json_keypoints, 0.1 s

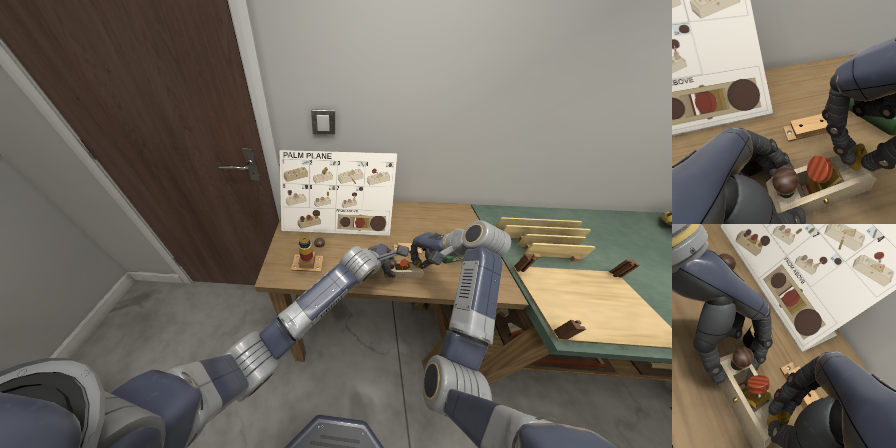R 566 -203 62, 0 1 -100, 84 54 1, 6, tips 15 35 124, 23 53 124, 7 59 125, -10 43 56, -22 42 51. L 562 -122 27, 5 -53 -85, -100 -8 -1, 32, tips 16 -23 124, 24 -70 125, 7 -70 125, -10 -43 56, -22 -42 51. Base. Head 6 43. Camera 116 8 624, 73 8 -68, 11 -99 0
{"right": {"points": [565.5, -203.5, 182.2, 555.2, -209.6, 62.1, 576.9, -195.6, 62.3], "thumb": [14.6, 35.2, 124.0], "index": [23.4, 52.7, 124.4], "middle": [6.7, 59.4, 125.4], "ring": [-9.9, 42.9, 55.9], "little": [-21.7, 41.6, 50.9]}, "left": {"points": [555.8, -58.9, 129.2, 535.7, -124.3, 27.3, 587.4, -120.2, 27.6], "thumb": [16.3, -23.3, 124.0], "index": [24.3, -70.2, 125.2], "middle": [7.1, -70.2, 124.7], "ring": [-9.7, -42.6, 55.9], "little": [-22.1, -42.1, 50.8]}, "base": [0.0, 0.0, 0.000], "head": [0.106, 0.751]}

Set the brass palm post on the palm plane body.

{"right": {"points": [565.2, -203.9, 180.5, 555.0, -204.1, 60.5, 574.9, -202.2, 60.4], "thumb": [14.2, 46.9, 120.2], "index": [22.9, 51.1, 123.8], "middle": [5.9, 48.5, 120.7], "ring": [-10.1, 43.2, 55.8], "little": [-21.3, 41.6, 50.8]}, "left": {"points": [555.8, -58.7, 127.2, 542.7, -123.1, 25.1, 579.5, -120.2, 25.3], "thumb": [18.3, -55.6, 112.1], "index": [21.8, -52.2, 120.2], "middle": [6.0, -54.3, 118.7], "ring": [-9.8, -42.8, 55.8], "little": [-21.8, -42.1, 50.7]}, "base": [0.1, -0.2, 0.000], "head": [0.104, 0.751]}
